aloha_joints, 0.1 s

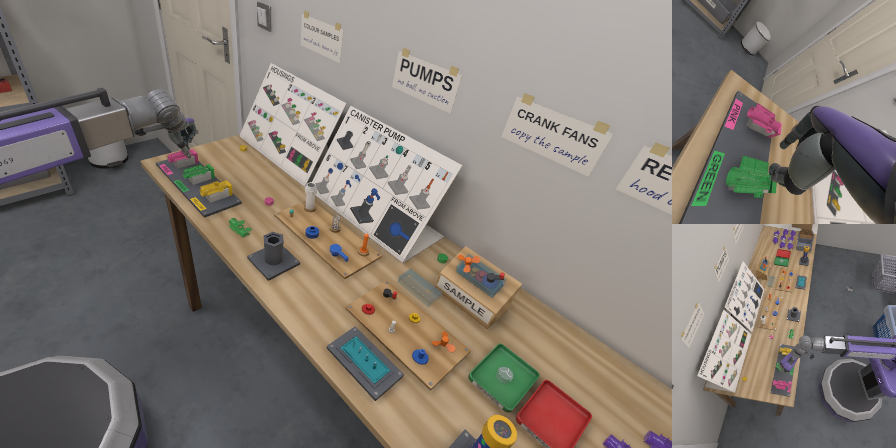R joints 10 91 89 29 -62 -73, 716 -35 108, 23 -16 -96, 63 78 2, 10, tips 15 27 122, 15 68 123, 6 37 87, -9 31 78, -18 32 70. Torso joints 589. Base. Camera -7 -951 745, 69 35 -63, 52 -85 10
[0.175, 1.596, 0.089, 0.514, -1.074, -1.282, 0.11, 0.015, 0.027, 0.122, 0.015, 0.068, 0.123, 0.006, 0.037, 0.087, -0.009, 0.031, 0.078, -0.018, 0.032, 0.070, 0.589, 0.000, 0.000, 0.000]

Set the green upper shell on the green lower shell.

[0.223, 1.603, 0.074, 0.445, -1.032, -1.149, 0.14, 0.015, 0.025, 0.122, 0.015, 0.070, 0.123, 0.006, 0.036, 0.087, -0.009, 0.031, 0.078, -0.018, 0.032, 0.070, 0.589, 0.000, 0.000, 0.000]
